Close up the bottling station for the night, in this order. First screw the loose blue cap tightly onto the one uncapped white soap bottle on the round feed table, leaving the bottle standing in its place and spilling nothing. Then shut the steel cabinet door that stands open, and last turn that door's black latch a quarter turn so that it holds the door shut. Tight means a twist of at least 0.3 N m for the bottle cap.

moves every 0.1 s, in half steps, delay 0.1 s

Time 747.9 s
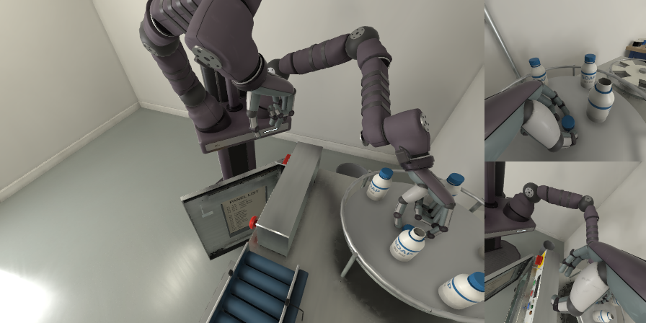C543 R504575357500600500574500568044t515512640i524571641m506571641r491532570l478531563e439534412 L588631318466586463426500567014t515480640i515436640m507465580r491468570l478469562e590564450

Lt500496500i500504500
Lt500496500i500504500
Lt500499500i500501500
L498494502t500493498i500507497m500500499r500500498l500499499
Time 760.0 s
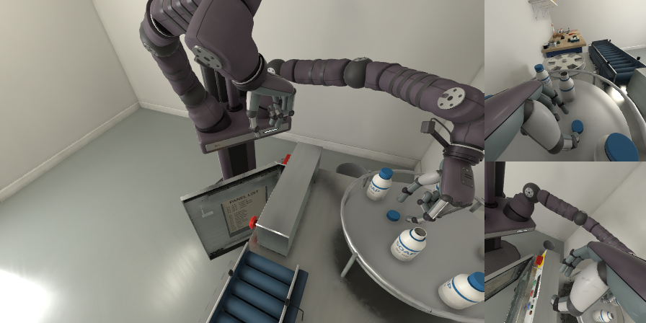C543 R504575357500600500574500568044t515512640i524571641m506571641r491532570l478531563e439534412 L588624328458591506515500599023t515486640i515431641m507465580r491468570l477468562e589584438

hold
hold
hold
L496498502
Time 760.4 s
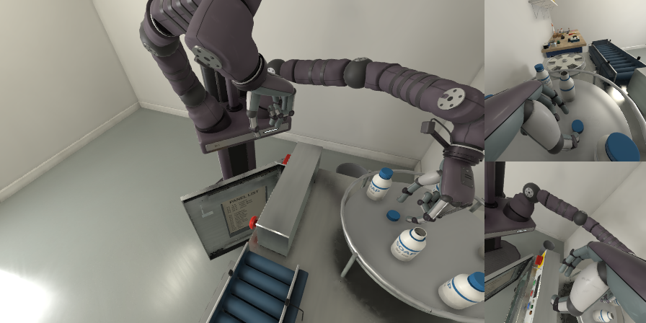C543 R504575357500600500574500568044t515512640i524571641m506571641r491532570l478531563e439534412 L588624328458591506515500599023t515486640i515431641m507465580r491468570l477468562e589584438

hold
hold
L496498502
hold
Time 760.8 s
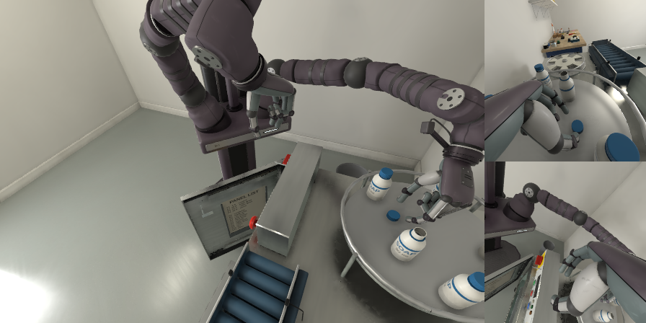C543 R504575357500600500574500568044t515512640i524571641m506571641r491532570l478531563e439534412 L588624328458591506515500599023t515486640i515431641m507465580r491468570l477468562e589584438

hold
hold
L494502505t500497500i500504499
L488508505t500493499i501508498m500500497r500500497l500500498
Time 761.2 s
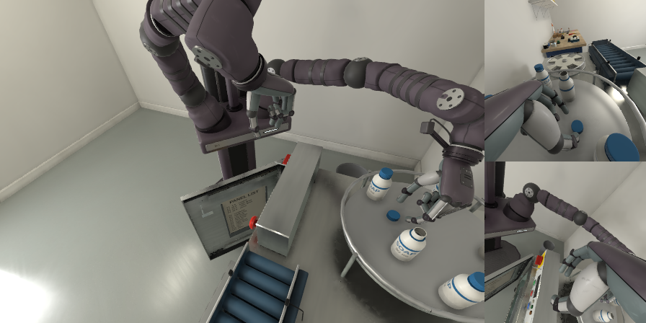C543 R504575357500600500574500568044t515512640i524571641m506571641r491532570l478531563e439534412 L587624328458591506515500599023t515486640i515431641m507465580r491468570l477468562e589584439

L483518508t500498499i500503499m500499500r500500499l501500500
L479524508t500501500i500497501m500500501r500500501e517518510
L481528508l500500501e515520513
L486528505e511520505
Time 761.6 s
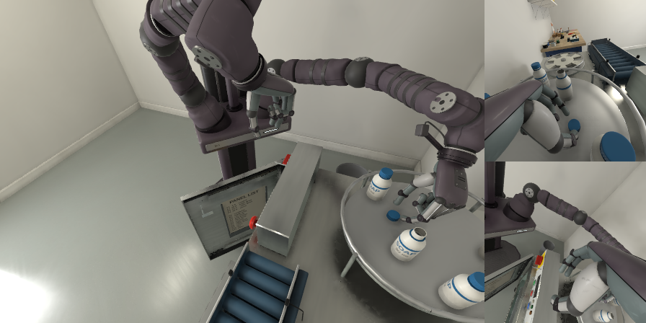C543 R504575357500600500574500568044t515512640i524571641m506571641r491532570l478531563e439534412 L585627329458591506515500599019t515483639i515433640m507465580r491468570l478468562e592586441

L490522505e506514503
L494514503e502510498
Le498502498
hold
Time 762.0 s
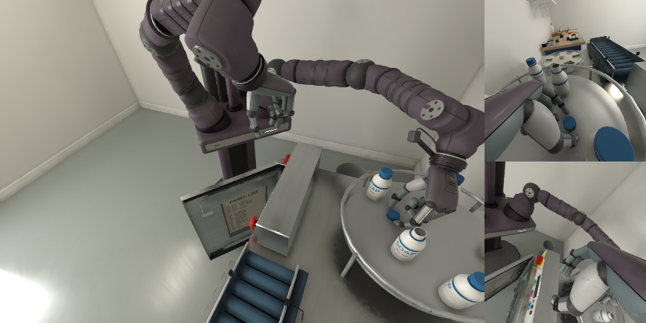C543 R504575357500600500574500568044t515512640i524571641m506571641r491532570l478531563e439534412 L584631329458591506515500599020t515484640i515432641m507465580r491468571l478468562e593587442

L498498502
hold
hold
L500498502
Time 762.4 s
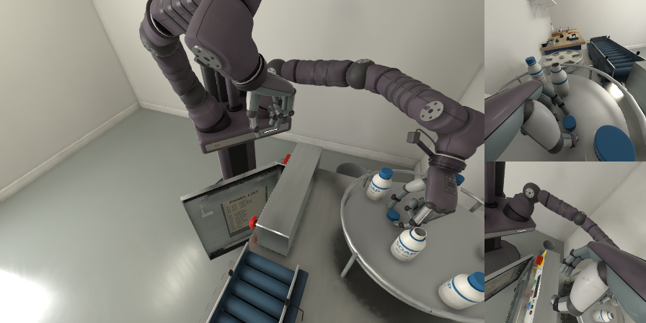C543 R504575357500600500574500568044t515512640i524571641m506571641r491532570l478531563e439534412 L584631329458591506515500599020t515484640i515432641m507465580r491468571l478468562e593587442

L500500504t500494500i500506500
hold
Lt500495500i500506500
L498498502t500496500i500506500
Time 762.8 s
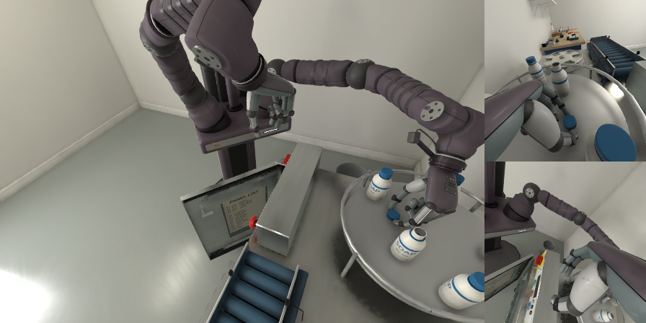C543 R504575357500600500574500568044t515512640i524571641m506571641r491532570l478531563e439534412 L584632329458591506515500599013t516479640i515437641m507465580r491468571l478468562e593587442

Li500506500
Li500504498m500500499r500500499
Lt500494499i501507497m500500496r500500496l500499497
Lt500493498
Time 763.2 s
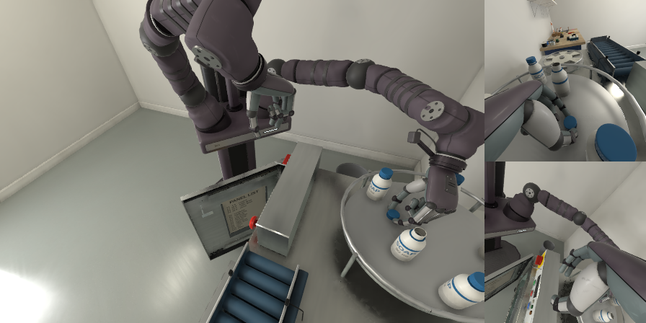C543 R504575357500600500574500568044t515512640i524571641m506571641r491532570l478531563e439534412 L584631329458591506515500599011t515479640i515439641m507465580r491468570l478468562e593587442

L498496502t500491498i500507498m500500496r500500496l500499497
L498492502t500493498i500506498m500500496r500499496l500499497
L498484502t500496499i500504499m500500496l500499497
L498470502500498500500m500500497r500499497l500499497
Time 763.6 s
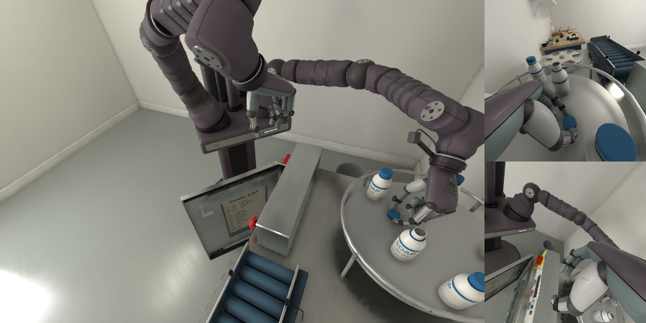C543 R504575357500600500574500568044t515512640i524571641m506571641r491532570l478531563e439534412 L584631329458591506515500599010t515478639i515440641m507465574r491467564l478467558e593587442

L498456502500492500500m500499498r500499499l500500499
L496442502500482500500
L494430501500470500500
L494420501500456500500e510434543
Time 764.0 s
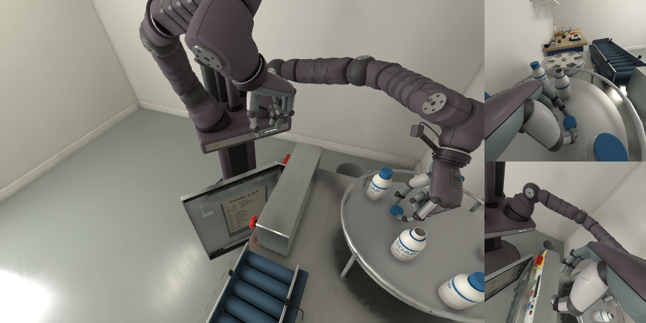C543 R504575357500600500574500568044t515512640i524571641m506571641r491532570l478531563e439534412 L584625329458591505511500599011t515478639i515439641m507464571r491466563l478466556e593583443

L492414499498444500500e507420550
L492416499498436500500
L490422497498432500500
L487434493500432500500t501495499i501506498m500500501
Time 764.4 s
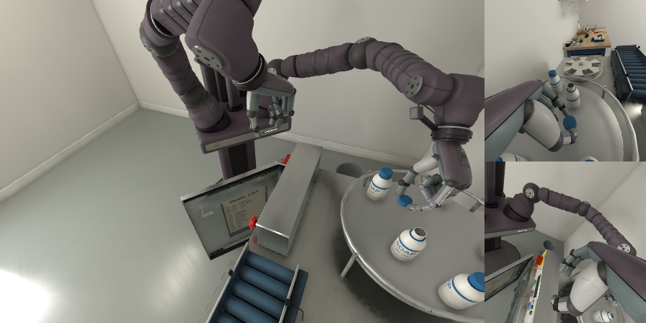C543 R504575357500600500574500568044t515512640i524571641m506571641r491532570l478531563e439534412 L584611328459591490477500597011t515478639i515439641m507464571r491466563l478466556e593566453

L485448489500430500500t501494499m500499500
L484468485500430500500t501493499i501507498m500500499r500499499l500500499e446424501
L484482483500430500500t500492499i501508498m500499497r500499498l500499498e447442489
L482492482498430500500t500491499m500499497r500499497e447460477
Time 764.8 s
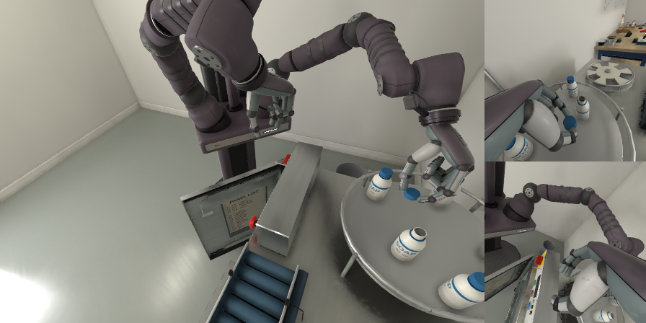C543 R504575357500600500574500568044t515512640i524571641m506571641r491532570l478531563e439534412 L582603325466591476442500581011t516478639i515440641m507464571r491465562l478466556e585552455

L482498480498428500500m500499497r500499497l500499498e448474465
L480498478498428500500m500500497l499499498
L479498476498428500500m500500498r500499498
L479500476498430500500
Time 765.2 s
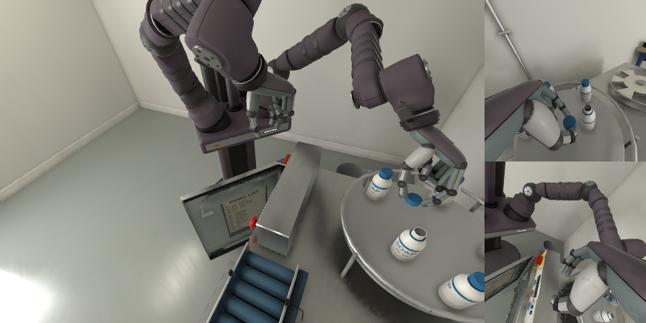C543 R504575357500600500574500568044t515512640i524571641m506571641r491532570l478531563e439534412 L580603321476591465417500556011t515477640i515440641m507463567r491464559l477465553e579548451

L479502476500430500500
L482500478500436498500
L482500480500442498500
L484500485500456498500
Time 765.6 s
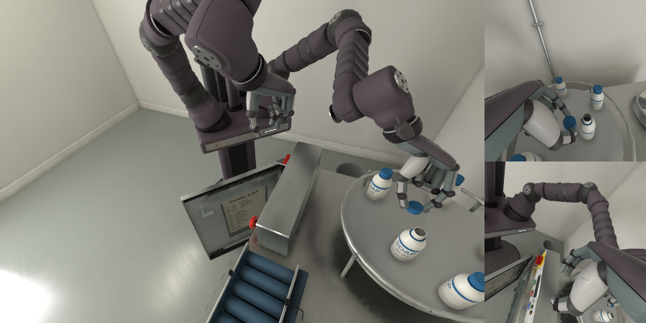C543 R504575357500600500574500568044t515512640i524571641m506571641r491532570l478531563e439534412 L578603317491590458402499520011t515477640i515440641m507463566r491464558l477465552e569550440

L489500491500468500500
hold
L498498500500492500500
hold
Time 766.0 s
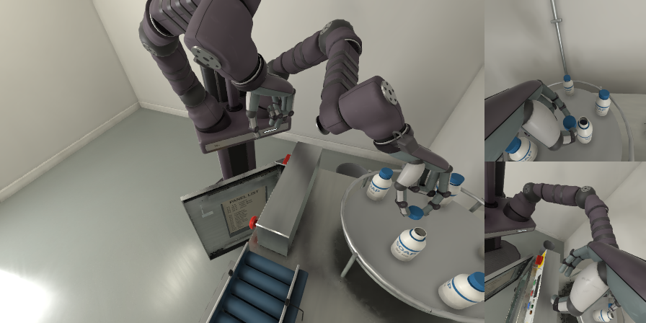C543 R503575357500600500574500568044t515512640i524571641m506571641r491532570l478531563e439534412 L577603314501590457400500498011t515477640i515440641m507463566r491464558l477465552e561554433

hold
hold
hold
hold
